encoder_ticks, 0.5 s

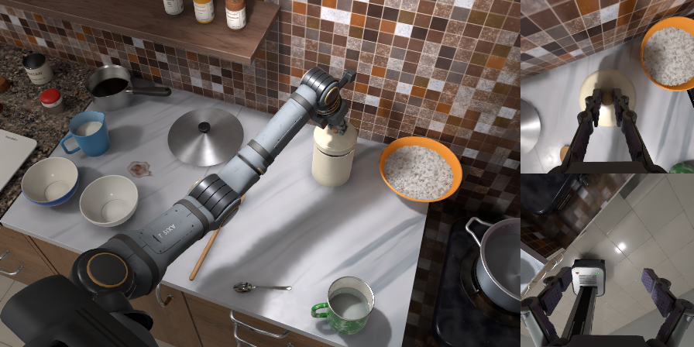R joints 55 0 59 0 -115 0, 642 -215 155, 0 0 -100, 0 -100 0, 106. L joints 58 29 51 14 -88 6, 686 516 197, 37 18 -91, 44 -90 0, 19. Torso joints 760. Camera 191 -196 1179, 22 54 -81, 91 -41 -3
2677,2048,2725,2047,743,2048,106,2711,2383,2634,2202,1051,2121,19,760

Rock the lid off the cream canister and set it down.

2679,2047,2722,2047,745,2048,106,2414,2415,3105,2294,882,2319,10,760
